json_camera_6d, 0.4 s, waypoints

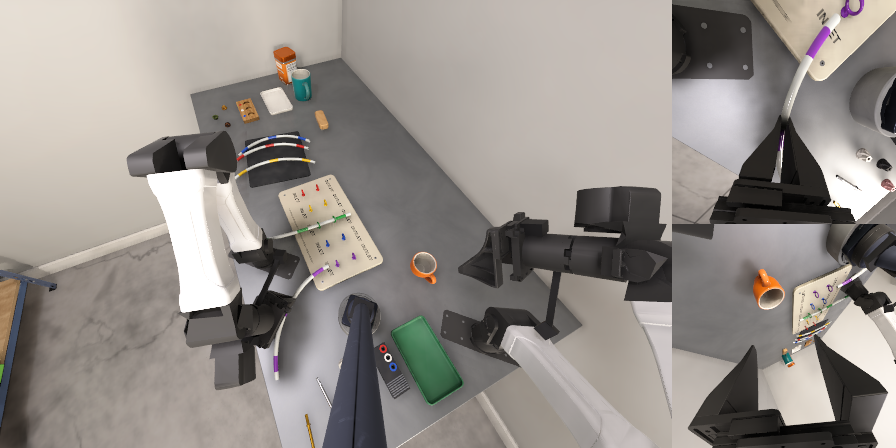R 279 81 470, -54 -5 84, -82 26 -52, 75. L -109 185 572, 26 32 91, 86 36 -37, 8. Camera 628, 0 -49 -87
{"right": {"position": [0.279, 0.081, 0.470], "rotation": [0.196, 0.964, 0.181, -0.816, 0.263, -0.515], "gripper": 0.075}, "left": {"position": [-0.109, 0.185, 0.572], "rotation": [0.443, -0.879, 0.177, 0.857, 0.357, -0.371], "gripper": 0.008}}

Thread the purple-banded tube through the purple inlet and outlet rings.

{"right": {"position": [0.279, 0.081, 0.470], "rotation": [0.196, 0.964, 0.182, -0.816, 0.263, -0.514], "gripper": 0.075}, "left": {"position": [-0.105, 0.189, 0.572], "rotation": [0.456, -0.871, 0.184, 0.850, 0.365, -0.379], "gripper": 0.000}}
